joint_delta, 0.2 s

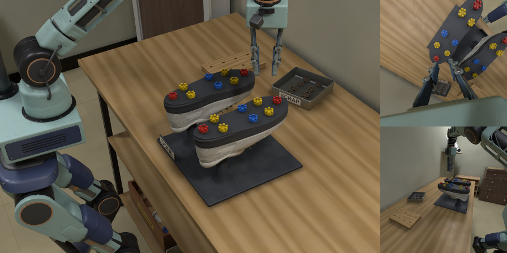R joints -3 52 -71 59 49 95 68, 559 -272 304, 1 1 -100, -87 50 -1, 31. Torso joints 341. Base. Camera -14 -1314 1044, 26 74 -62, 93 -37 -6

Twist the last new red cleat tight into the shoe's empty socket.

R490485498510483506467500 B500500500
